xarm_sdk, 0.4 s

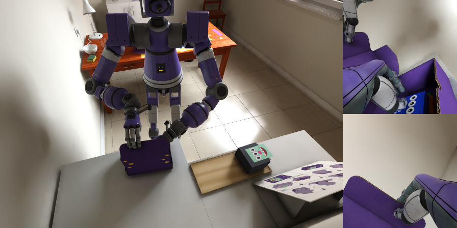R 542 -77 1062, 76 12 -63, 62 10 77, 0, tips 15 39 123, 21 51 126, 4 52 125, -13 53 122. L 488 -68 869, 30 -44 -85, -48 70 -53, 12, tips 15 -34 124, 21 -61 125, 4 -61 125, -13 -62 121. Base. Camera 893 65 1644, -67 -1 -75, 0 100 -1
right.set_servo_cartesian([542.1, -76.8, 1061.6, 129.2, -0.1, 99.2])
right.set_gripper_position(0)
right.move_thumb(15.1, 39.2, 123.4)
right.move_index(21.4, 50.8, 125.6)
right.move_middle(3.8, 51.8, 124.7)
right.move_ring(-13.0, 52.5, 121.9)
left.set_servo_cartesian([488.2, -68.0, 868.8, -147.9, 0.2, -145.6])
left.set_gripper_position(108)
left.move_thumb(14.9, -34.0, 123.6)
left.move_index(20.9, -61.0, 125.1)
left.move_middle(4.4, -61.4, 125.0)
left.move_ring(-12.5, -62.2, 121.5)
base.move(0.0, 0.0, 0.0)

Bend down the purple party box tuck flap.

right.set_servo_cartesian([560.6, -73.8, 1028.3, 116.0, 0.1, 99.3])
right.move_thumb(19.2, 66.4, 109.8)
right.move_index(18.6, 32.3, 117.2)
right.move_middle(4.7, 44.9, 120.8)
right.move_ring(-11.6, 47.1, 119.9)
left.set_servo_cartesian([485.9, -65.1, 856.2, -149.0, 0.1, -145.6])
left.set_gripper_position(352)
left.move_thumb(13.2, -6.0, 126.3)
left.move_index(21.0, -61.7, 124.9)
left.move_ring(-12.5, -61.7, 121.6)
base.move(0.0, -0.1, 0.0)
